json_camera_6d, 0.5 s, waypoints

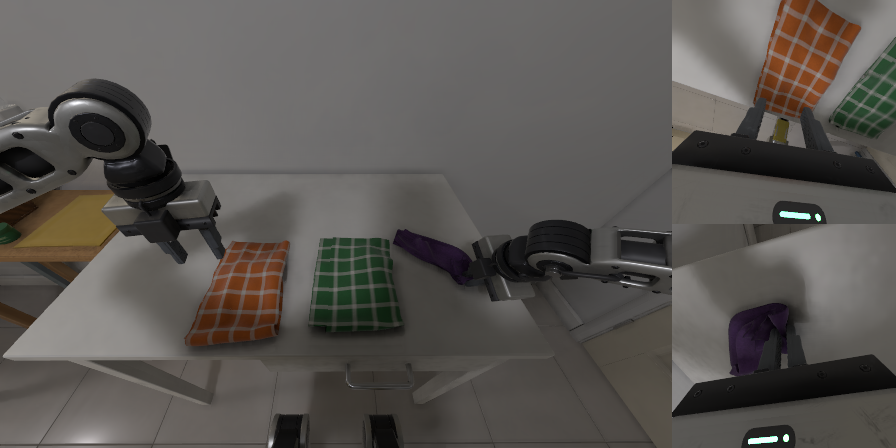R 298 121 496, -2 43 90, 7 90 -42, 10. L -223 47 366, 0 71 71, 99 -11 11, 49. Base. Head 0 45. Camera 594, 0 -71 -71
{"right": {"position": [0.298, 0.121, 0.496], "rotation": [0.997, -0.055, 0.049, 0.070, 0.903, -0.424], "gripper": 0.010}, "left": {"position": [-0.223, 0.047, 0.366], "rotation": [-0.162, -0.697, 0.698, 0.987, -0.115, 0.114], "gripper": 0.049}, "base": [0.000, 0.000, 0.000], "head": [0.001, 0.783]}

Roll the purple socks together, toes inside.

{"right": {"position": [0.298, 0.121, 0.502], "rotation": [0.998, -0.048, 0.047, 0.064, 0.900, -0.431], "gripper": 0.004}, "left": {"position": [-0.223, 0.046, 0.366], "rotation": [-0.166, -0.695, 0.700, 0.986, -0.117, 0.117], "gripper": 0.049}, "base": [0.000, 0.000, 0.000], "head": [0.002, 0.781]}
